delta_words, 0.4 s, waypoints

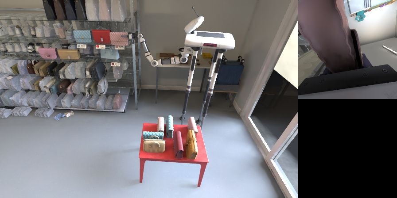R -319 578 2095, -99 0 11, -11 -5 -99, 57. Base. Camera 1969, 0 59 81, 100 -1 0

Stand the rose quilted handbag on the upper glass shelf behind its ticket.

R left 1 down 1 away 87 ccw 2 close 9 B500500500
